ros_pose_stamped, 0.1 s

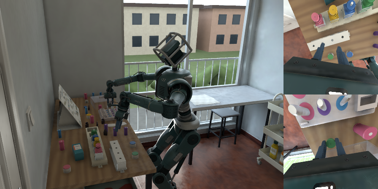R 519 -469 48, 1 0 -100, 97 24 1, 29. L 446 324 197, 26 5 -97, -32 -94 -13, 40. Base. Camera 431 1626 853, -9 -94 -32, -100 10 1
right_pose: {position: {x: 0.5189, y: -0.4695, z: 0.0478}, orientation: {x: 0.617, y: 0.787, z: 0.001, w: 0.003}}
right_gripper: {position: 0.0292}
left_pose: {position: {x: 0.4456, y: 0.3235, z: 0.1973}, orientation: {x: -0.977, y: 0.167, z: -0.123, w: 0.046}}
left_gripper: {position: 0.0402}
base: {forward: 0.0000, left: 0.0000, turn_left: 0.000}

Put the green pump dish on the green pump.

right_pose: {position: {x: 0.5198, y: -0.4701, z: 0.0948}, orientation: {x: 0.617, y: 0.787, z: 0.001, w: 0.002}}
right_gripper: {position: 0.0153}
left_pose: {position: {x: 0.4456, y: 0.3236, z: 0.1973}, orientation: {x: -0.977, y: 0.167, z: -0.123, w: 0.046}}
